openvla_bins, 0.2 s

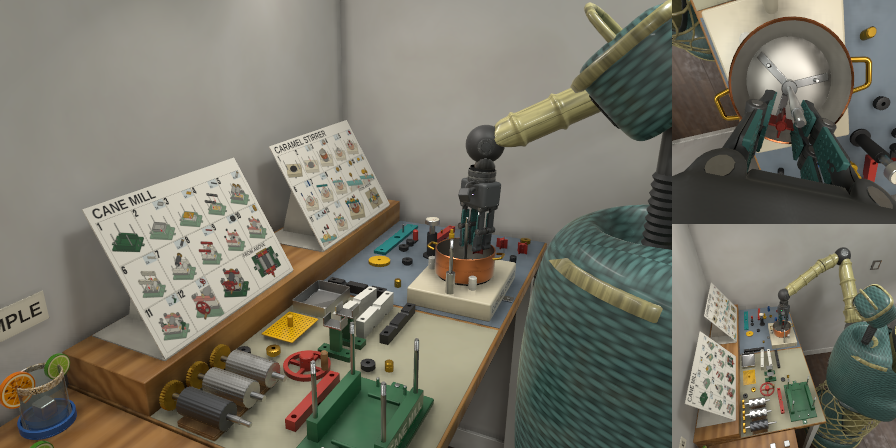R 333 39 1350, -3 95 30, -52 -27 81, 31. Base. Camera 632, -3 -94 -34

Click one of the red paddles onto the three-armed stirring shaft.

129 133 130 128 128 128 1 128 128 128
